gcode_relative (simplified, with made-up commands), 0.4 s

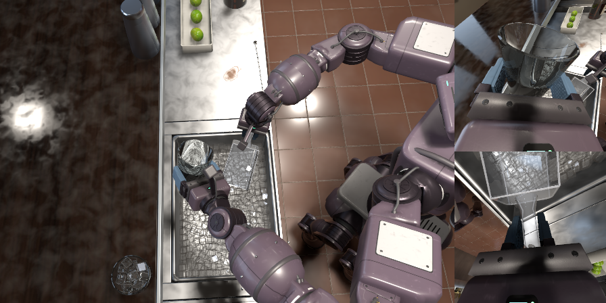R 584 246 927, 7 11 -99, 88 46 11, 27. L 561 508 1175, 92 -28 -29, -37 -86 -36, 79. Camera 306 654 2058, 24 -25 -94, -74 -67 -1

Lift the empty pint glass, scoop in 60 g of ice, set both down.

T1 G91 G1 X-8.6 Y17.2 Z-36.0 A3.7 B1.4 C0.3 S0.0
T2 G91 G1 X-12.8 Y-24.1 Z-18.4 A1.5 B-0.8 C-4.1 S69.4
